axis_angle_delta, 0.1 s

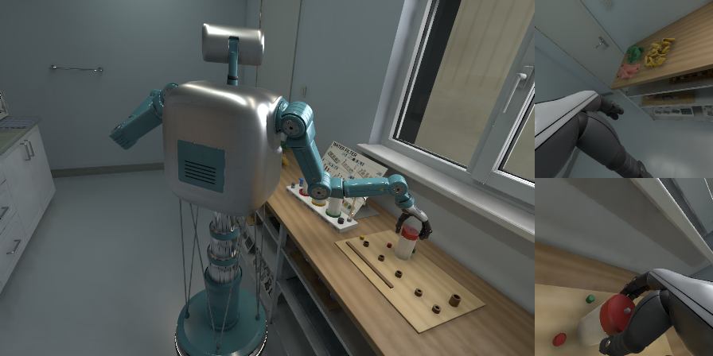R 214 -713 122, 0 0 -100, 12 -99 0, 71, tips 15 4 124, 24 89 126, 7 90 126. L 329 482 281, 0 0 -100, -100 0 0, 96, tips 15 12 123, 21 -106 124, 4 -106 125. Base. Camera -847 -486 741, 85 31 -43, 38 -92 8

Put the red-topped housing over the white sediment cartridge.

right position: 0.0 0.0 0.0; gripper: 6.1; thumb: 0.0 0.6 0.0; index: 0.0 -0.4 0.0; middle: 0.0 -0.5 0.0
left position: 0.0 0.0 0.0
